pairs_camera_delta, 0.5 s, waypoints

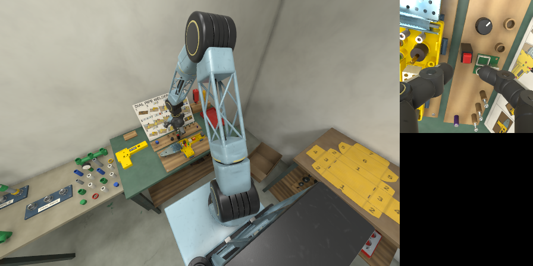R -164 -13 1027, -5 59 81, -68 -61 41, 32, tips 0 -29 176, 30 125 157, 0 27 178, -30 124 157. Base. Camera 876, 0 -63 -77

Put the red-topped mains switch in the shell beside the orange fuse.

position x=-8 y=+8 z=+9 rotation rx=+0.0 ry=+1.6 rz=+1.9 grip=-1 thumb thumb_x=+0 thumb_y=+0 thumb_z=+0 index index_x=+0 index_y=+1 index_z=+0 middle middle_x=+0 middle_y=+0 middle_z=+0 ring ring_x=+0 ring_y=+0 ring_z=+1 | base forward=+0 left=+0 turn_left=+0.0
